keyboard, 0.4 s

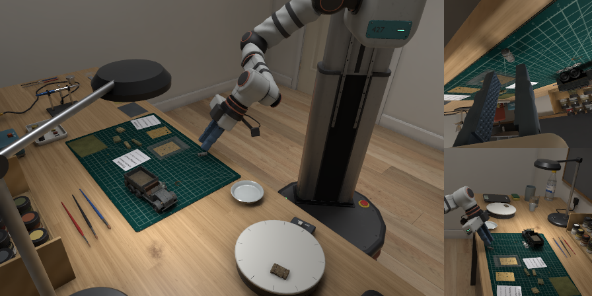R -39 503 770, -58 80 -13, 23 0 -97, 26. Camera 1296, 1 55 83, 100 -1 0

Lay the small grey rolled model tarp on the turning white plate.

> a8 f22 s2
